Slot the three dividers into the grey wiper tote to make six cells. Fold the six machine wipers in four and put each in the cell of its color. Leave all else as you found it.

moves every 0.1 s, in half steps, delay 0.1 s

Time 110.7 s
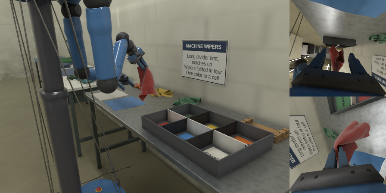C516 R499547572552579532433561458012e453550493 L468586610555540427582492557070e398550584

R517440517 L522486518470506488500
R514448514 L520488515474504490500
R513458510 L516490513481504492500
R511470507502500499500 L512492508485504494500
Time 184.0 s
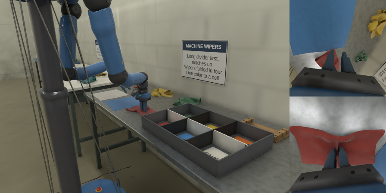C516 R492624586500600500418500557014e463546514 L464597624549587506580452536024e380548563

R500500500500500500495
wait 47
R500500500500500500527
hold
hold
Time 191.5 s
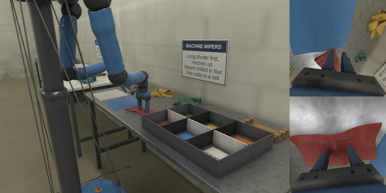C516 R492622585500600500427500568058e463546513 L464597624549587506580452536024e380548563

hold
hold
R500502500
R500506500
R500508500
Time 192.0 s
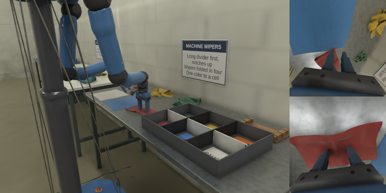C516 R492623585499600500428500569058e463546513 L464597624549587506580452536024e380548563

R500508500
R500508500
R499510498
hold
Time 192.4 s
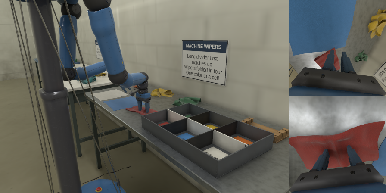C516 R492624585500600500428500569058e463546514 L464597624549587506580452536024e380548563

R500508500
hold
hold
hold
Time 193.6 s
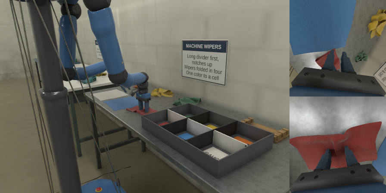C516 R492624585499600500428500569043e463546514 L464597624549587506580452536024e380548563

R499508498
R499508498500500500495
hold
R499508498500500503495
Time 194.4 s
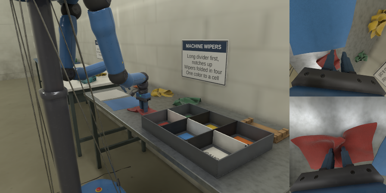C516 R492624586500600500428500569025e463546514 L464597624549587506580452536024e380548563

hold
R499508496500500500495
hold
R499508496498500501495
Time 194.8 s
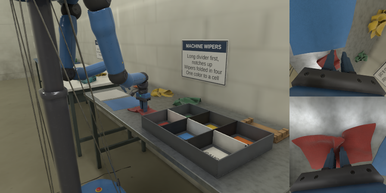C516 R492624586500600501428500569017e463546514 L464597624549587506580452536024e380548563

hold
R500510497498500501496
hold
R499510496500500500497
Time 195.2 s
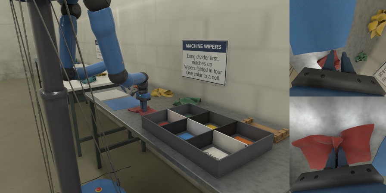C516 R492624586500600500428500569010e463546514 L464597624549587506580452536024e380548563

hold
R501510494498500501497
hold
hold
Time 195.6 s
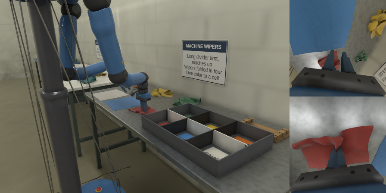C516 R492624586500600500428499569003e463546514 L464597624549587506580452536024e380548563

R499508496
hold
R499510496500500500505
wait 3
R499508496
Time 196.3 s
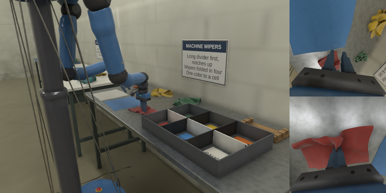C516 R492624586500600501428499569004e463546514 L464597624549587506580452536024e380548563

hold
hold
R499510496
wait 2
R499508496498500501540
R499506496498500501540
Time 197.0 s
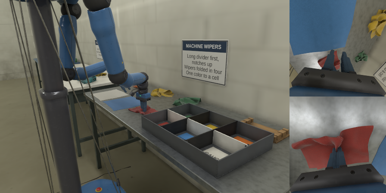C516 R492624586500600501428499569004e463546514 L464597624549587506580452536024e380548563

R499506496498500501540
R499506496500500500540
R500506497500500500540
R500504497498500501530
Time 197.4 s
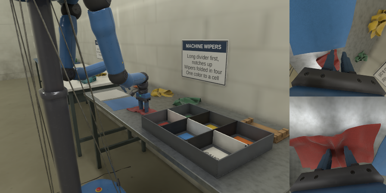C516 R492624586500600501428499569043e463546514 L464597624549587506580452536024e380548563

hold
R500504497500500500500
hold
R500506497
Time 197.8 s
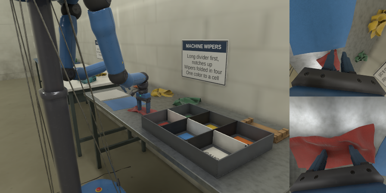C516 R492624586500600500428500569070e463546514 L464597624549587506580452536024e380548563

hold
hold
hold
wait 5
R500488500
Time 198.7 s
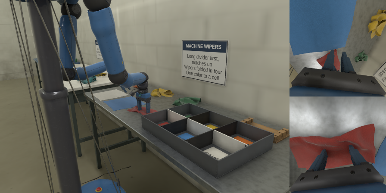C516 R492624586500600500428500569070e463546514 L464597624549587506580452536024e380548563

R499476498
R500470500
R500470500501500502500
R500480500
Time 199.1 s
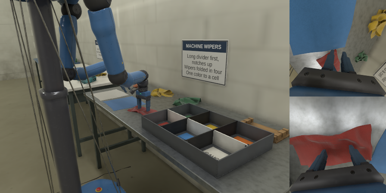C516 R492620585500600500428500569070e462546513 L464597625549587506580452536024e380548563

hold
hold
hold
R501500502500500500485
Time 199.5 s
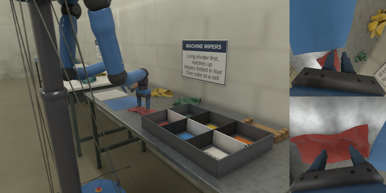C516 R492617585499600501428499569070e462546512 L464597624549587506580452536024e380548563

R503504500
R506506498499502498500
R509508498
R512512498
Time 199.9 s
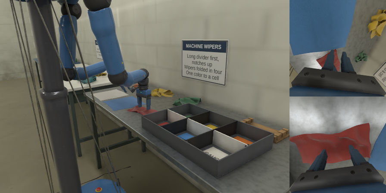C516 R493618585499600500429500570064e463546513 L464597624549587506580452536024e380548563

R513514497502502499500
R512514498
R509512498
R507506499
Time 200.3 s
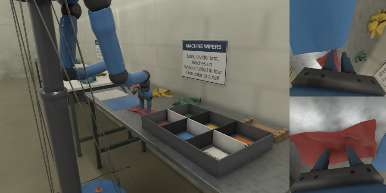C516 R496622585500600501429500571055e464546513 L464597624549587506580452536024e380548563

R504504499499502498500
R503502500
R501500502500500500500
hold
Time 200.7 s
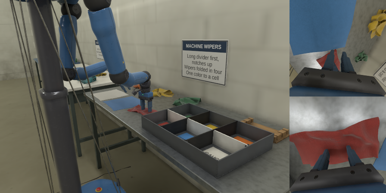C516 R497622585501600500430500571055e464546514 L464597624549587506580452536024e380548563

hold
hold
R500502500
R500506500
R500508500
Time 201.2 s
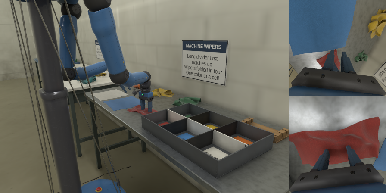C516 R497623585500600500430500571055e464546514 L464597624549587506580452536024e380548563

R499508498
R499510498
R500510500
R499512498
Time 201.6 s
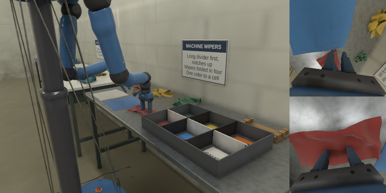C516 R497624585501600500430500571055e465545515 L464597624549587506580452536024e380548563

R499510498
hold
hold
R499510498500500500490
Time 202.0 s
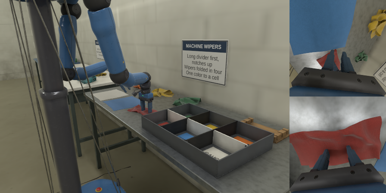C516 R497624585501600500430500571055e465545515 L464597624549587506580452536024e380548563

R499508498500500500490
R499508498500500500490
hold
hold
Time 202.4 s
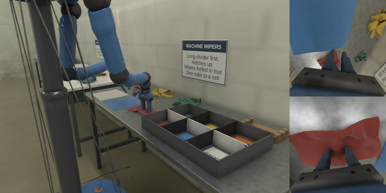C516 R497624585501600500430500571046e464545515 L464597624549587506580452536024e380548563

R500510497
hold
hold
hold
hold
R500510497500500500492
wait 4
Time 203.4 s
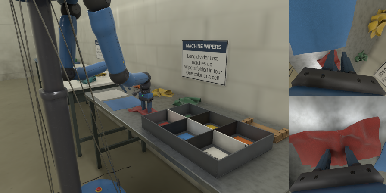C516 R497624585501600500430500571038e465545515 L464597624549587506580452536024e380548563

hold
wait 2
R499508498498500501490
R499508498498500501490
R500510497500500500490
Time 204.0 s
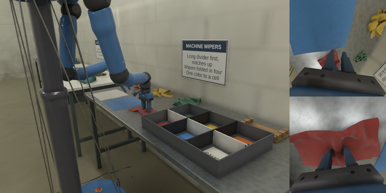C516 R497624585500600500430500571038e465545515 L464597624549587506580452536024e380548563

hold
hold
R497508497
hold
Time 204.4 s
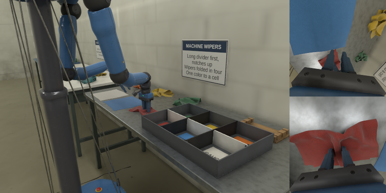C516 R497624585501600500430500571028e465545515 L464597624549587506580452536024e380548563

hold
hold
R499508496500500500492
R499510496
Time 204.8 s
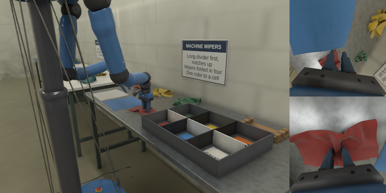C516 R497624585501600500430500571020e464545515 L464597624549587506580452536024e380548563

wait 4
R497510497498500501493
hold
hold
R499510496500500500504
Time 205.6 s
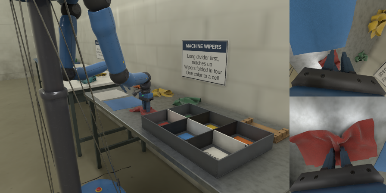C516 R497624585501600500430500571020e465545515 L464597624549587506580452536024e380548563

hold
hold
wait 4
R497510497498500501493
R497510497498500501493
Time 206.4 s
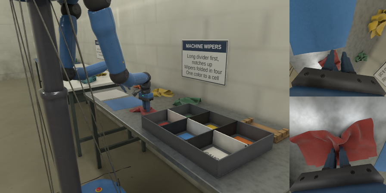C516 R497624585501600500430500571015e465545515 L464597624549587506580452536024e380548563

R499508496500500500493
hold
hold
hold
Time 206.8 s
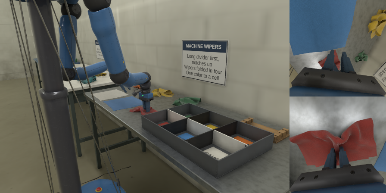C516 R497624585501600500430500571015e464545515 L464597624549587506580452536024e380548563

hold
R499508498498500501494
R499508498498500501494
R497508497500500500494
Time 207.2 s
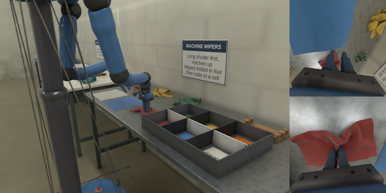C516 R497624585501600500430500571012e465545515 L464597624549587506580452536024e380548563

hold
hold
hold
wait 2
R499502498
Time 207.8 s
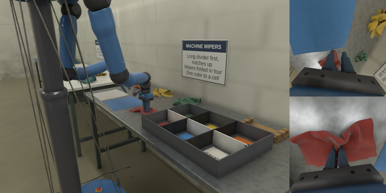C516 R497624585501600500430500571011e464545515 L464597624549587506580452536024e380548563

hold
R500500497
R499494496498500501500
R499490498
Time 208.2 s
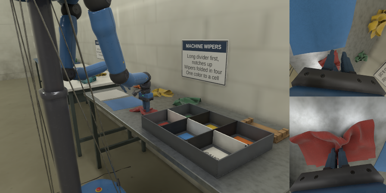C516 R497624585500600500430500571011e464545514 L464597625549587506580452536024e380548563

R500488500
R500490500
R500494500
hold
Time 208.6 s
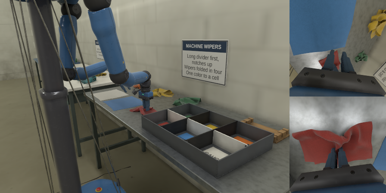C516 R497622585500600500430500571011e464546514 L464597624549587506580452536024e380548563

R500498500
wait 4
R500496500
R500490500
R500484500501498502500
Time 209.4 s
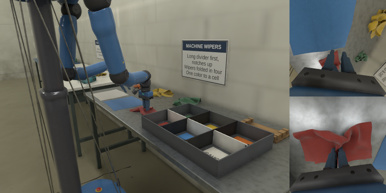C516 R497621585500600500430500571011e464546514 L464597624549587506580452536024e380548563

R500480500
R500478500
R500478500
R500478500
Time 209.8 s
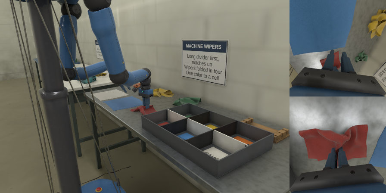C516 R497616585499600500429499571011e464546513 L464597624549587506580452536024e380548563

R500478500
R500480500
R500480500
R500482500
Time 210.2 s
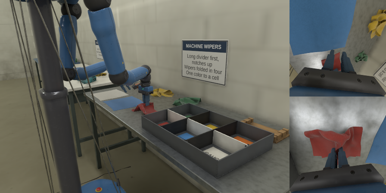C516 R497612585499600500429499570011e464546513 L464597624549587506580452536024e380548563

R500488500
R500494500
hold
hold
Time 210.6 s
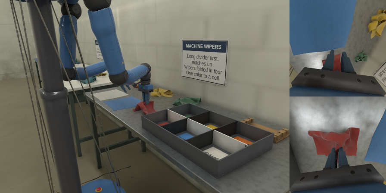C516 R497609585499600500429500571011e464546513 L464597624549587506580452536024e380548563

hold
R499492498
R499484498500502500500
R497476497
R499470496500502500500
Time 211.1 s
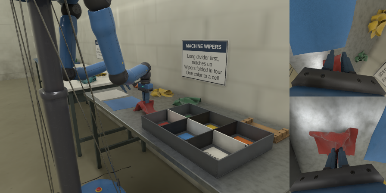C516 R497607585499600500430499571011e463546512 L464597624549587506580452536024e380548563

R499466496500504500500
R499466496
R497466497500502500500
R497466497500502500500
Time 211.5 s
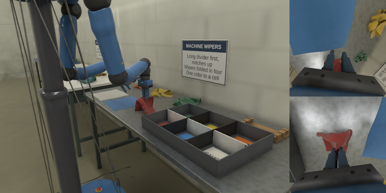C516 R496600584499600500431499572011e463547511 L464597624549587506580452536024e380548563

R498466494499502498500
R498466494499502498500
R497466497500504500500
R497468497
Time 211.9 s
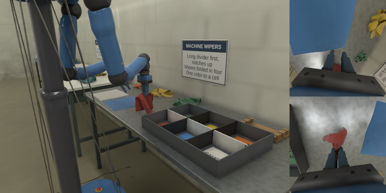C516 R496592583500600500432500574011e463547511 L464597624549587506580452536024e380548563

R497474497
R500482497498502501500
R500490500
R500496500500500500500
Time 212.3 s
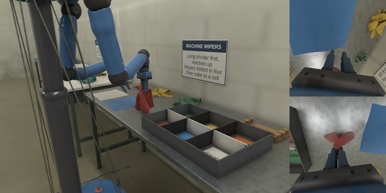C516 R496587582500600500434500575011e463546512 L464597624549587506580452536024e380548563

hold
hold
hold
hold
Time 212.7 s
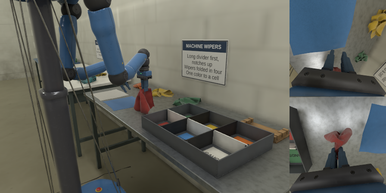C516 R496587582500600500434500575011e463546512 L464597624549587506580452536024e380548563

hold
hold
hold
hold
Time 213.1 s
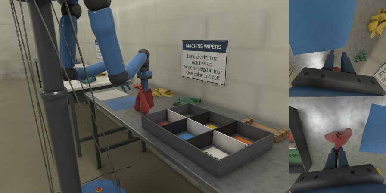C516 R496587582500600500434500575011e463546512 L464597624549587506580452536024e380548563

hold
hold
hold
hold
R501500494
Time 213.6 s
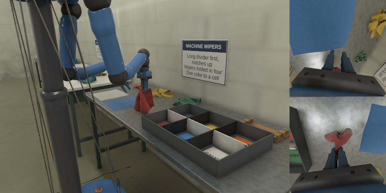C516 R496587582500600500434500575011e463546512 L464597624549587506580452536024e380548563

R503502487503500500500
R504504479504500502500
R504506473504502502500
R506508467505502503500
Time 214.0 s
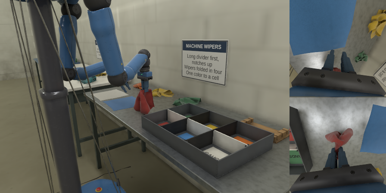C516 R496588578499600503434497575011e462548507 L464597625549587506580452536024e380548563

R507510461507502505500
R507510461507500505500
R508510460505500503500
R507510458505502503500
